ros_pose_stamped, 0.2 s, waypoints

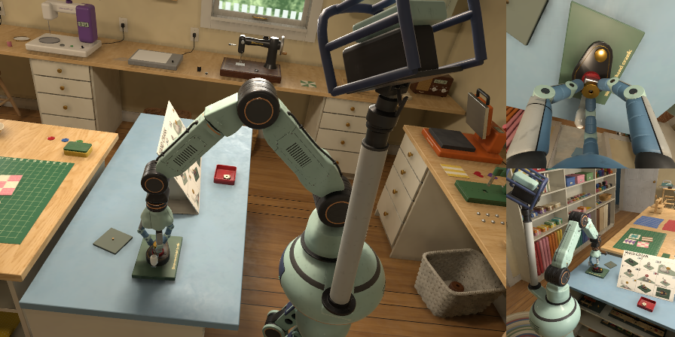R 475 142 83, 0 0 -100, -100 -7 0, 26, tips 0 -21 147, 18 10 147, -18 10 147. Base. Camera 76 924 958, 15 -82 -55, -96 -25 12
pose: {position: {x: 0.4753, y: 0.1420, z: 0.0829}, orientation: {x: 0.732, y: -0.681, z: 0.001, w: 0.001}}
gripper: {position: 0.0257}
thumb: {thumb_x: 0.0000, thumb_y: -0.0208, thumb_z: 0.1465}
index: {index_x: 0.0185, index_y: 0.0101, index_z: 0.1471}
middle: {middle_x: -0.0180, middle_y: 0.0104, middle_z: 0.1473}
base: {forward: 0.0000, left: 0.0000, turn_left: 0.000}

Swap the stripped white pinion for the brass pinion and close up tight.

pose: {position: {x: 0.4754, y: 0.1417, z: 0.0828}, orientation: {x: 0.716, y: -0.698, z: 0.001, w: 0.004}}
gripper: {position: 0.0107}
thumb: {thumb_x: 0.0000, thumb_y: -0.0178, thumb_z: 0.1455}
index: {index_x: 0.0134, index_y: 0.0076, index_z: 0.1447}
middle: {middle_x: -0.0121, middle_y: 0.0074, middle_z: 0.1448}
base: {forward: -0.0001, left: 0.0000, turn_left: 0.000}
